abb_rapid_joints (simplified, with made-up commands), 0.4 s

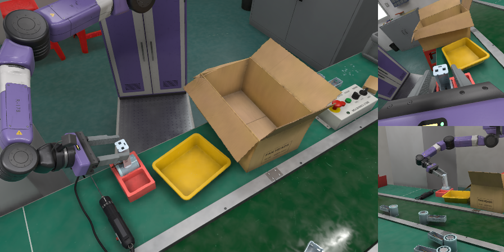R joints 50 94 -118 62 -19 97 67, 785 -77 162, -44 75 -50, 89 44 -12, 56. Torso joints 337. Camera 1284 59 802, -65 9 -75, 13 99 0
MoveAbsJ [50.4,93.8,-118.3,61.8,-19.0,97.1,66.5], v10, fine, tool0;
g_MoveTo 55.8;
Set_torso [336.6];

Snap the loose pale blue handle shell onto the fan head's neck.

MoveAbsJ [50.6,97.1,-118.1,63.9,-16.2,97.4,68.0], v80, fine, tool0;
